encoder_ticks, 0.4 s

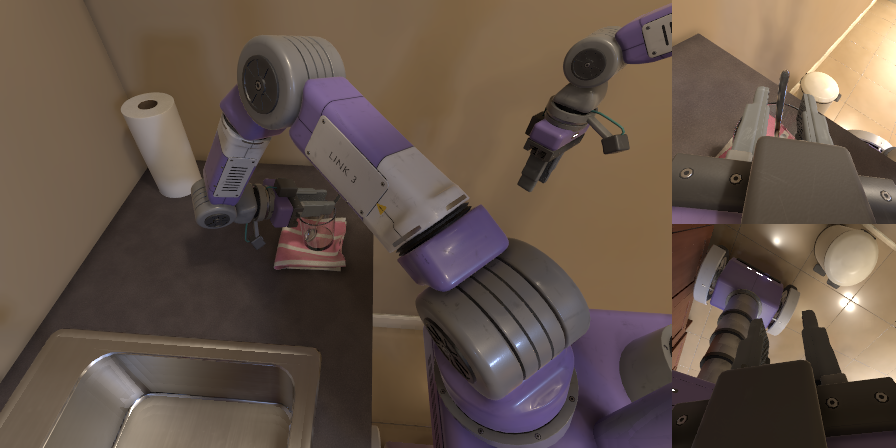R joints -20 33 7 111 -29 49 7, 400 -20 197, 0 1 -100, 65 -76 0, 33. L joints 33 51 -36 93 -111 -92 18, 390 377 116, 46 -80 -37, -87 -50 0, 28. Torso joints 368. Camera -148 309 638, 67 5 -74, 8 -100 0
1823,2424,2125,3311,1719,2605,2130,33,2425,2628,1633,3103,783,1002,2250,28,368

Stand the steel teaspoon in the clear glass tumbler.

1823,2424,2125,3311,1719,2605,2129,33,2452,2574,1603,3098,734,948,2264,40,368
